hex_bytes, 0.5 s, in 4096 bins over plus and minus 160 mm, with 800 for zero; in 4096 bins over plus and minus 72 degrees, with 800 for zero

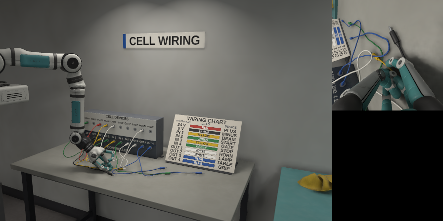R -309 632 1448, 71 71 -3, -55 58 60, 20, tips 0 28 98, 9 -8 145, -7 -11 122, -10 7 145, -26 -8 109. Base. Camera 643, 0 20 98, 100 -1 0

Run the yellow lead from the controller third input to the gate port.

807806806800800800DC18008008007A78637CE8008008008817BC7CC800800800800800800
